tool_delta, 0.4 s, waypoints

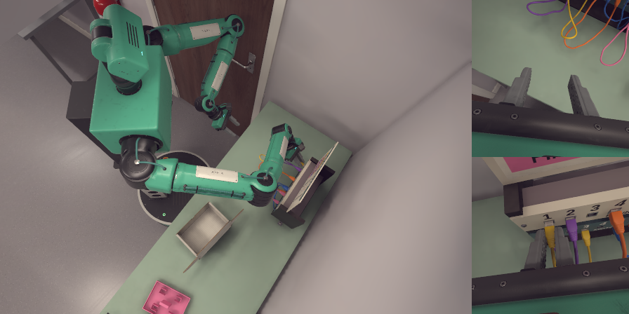R 366 1213 440, 57 71 -41, -59 1 -81, 12. L 43 1170 592, 67 70 -23, -31 0 -95, 52. Base. Camera 1396, 4 93 36, 100 -4 0

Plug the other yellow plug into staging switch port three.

R511500508500502500488 L501500501500500500500 B500500500
